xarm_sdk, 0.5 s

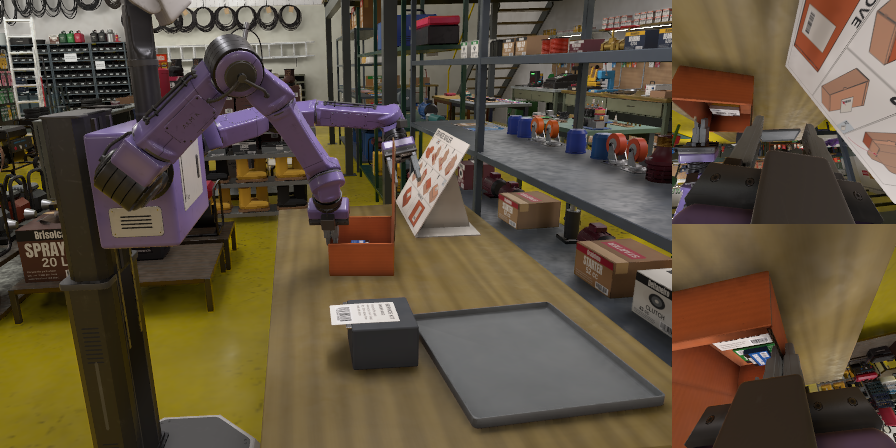R 455 28 71, 6 50 -87, -99 13 0, 6. L 681 257 168, 14 -63 -76, 98 1 17, 56. Base. Camera 427 -1260 486, 3 96 -28, 100 -4 -3
right.set_servo_cartesian([454.7, 28.0, 70.5, 180.0, 30.1, -97.3])
right.set_gripper_position(54)
left.set_servo_cartesian([681.2, 256.8, 167.9, 167.1, 38.6, 82.4])
left.set_gripper_position(508)
base.move(0.0, 0.0, 0.0)

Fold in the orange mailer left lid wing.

right.set_servo_cartesian([454.8, 28.1, 63.4, 180.0, 30.1, -97.3])
right.set_gripper_position(0)
left.set_servo_cartesian([637.9, 216.4, 165.2, 175.7, 52.4, 82.0])
